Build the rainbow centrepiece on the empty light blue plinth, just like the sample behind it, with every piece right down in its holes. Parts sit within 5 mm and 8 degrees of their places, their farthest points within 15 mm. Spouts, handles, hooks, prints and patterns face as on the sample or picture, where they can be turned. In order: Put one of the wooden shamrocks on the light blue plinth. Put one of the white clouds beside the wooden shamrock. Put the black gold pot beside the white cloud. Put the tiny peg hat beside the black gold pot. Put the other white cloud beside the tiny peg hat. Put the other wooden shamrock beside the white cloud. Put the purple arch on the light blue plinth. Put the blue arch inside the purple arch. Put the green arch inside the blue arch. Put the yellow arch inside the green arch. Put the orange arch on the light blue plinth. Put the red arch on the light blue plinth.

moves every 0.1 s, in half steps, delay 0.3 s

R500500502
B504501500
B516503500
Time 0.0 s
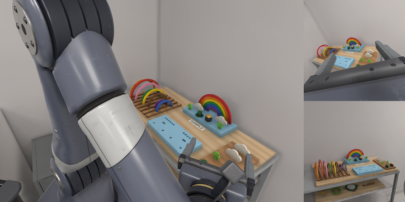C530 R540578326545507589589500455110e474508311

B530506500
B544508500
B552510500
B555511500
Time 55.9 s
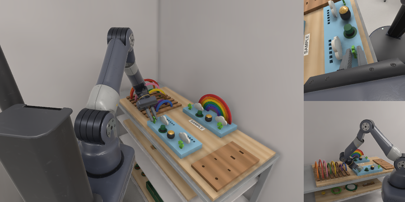C530 R503646450539567437415501448016e468537441

R491474544500472500500
R495482542500464500500
R499490538500462500500
R501494534500462500500
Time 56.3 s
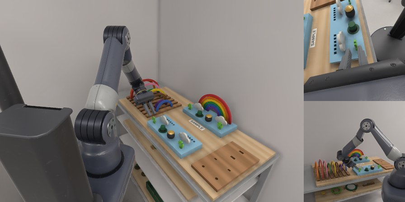C530 R500641458545567441420501439022e464535440

R503498530500462500500
R503498528500462500500
R503500530502462498500
R503502528502462498500
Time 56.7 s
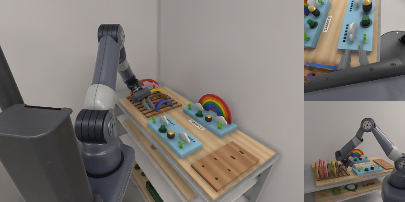C530 R500639466560567456441500420022e459533439

R503502528500462500500
R503500528500462500500
R503502528500462500500
R503502528500462500500
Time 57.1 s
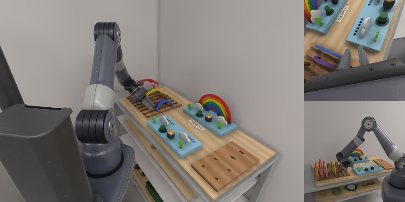C530 R500639472570566473463501407022e456531438

R503502530500462498500
R503502528502462498500
R501504528502462500500
R501504530500462500500
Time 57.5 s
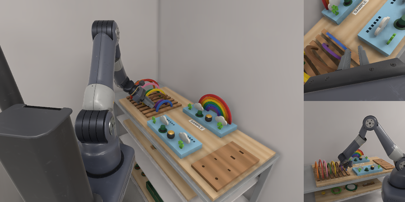C530 R501640480575566496494500400022e455530436

R503504530500462500500
R503504530500462500500
R503506530500462500500
R503508530500464500500
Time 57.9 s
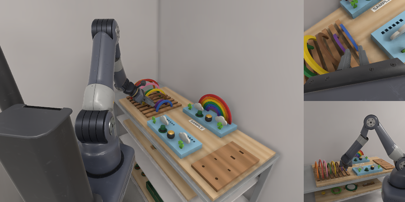C530 R501641487574566517522500403022e455528434

R507508524500474500500
R508508516502484500500
R506504508502492500500
hold
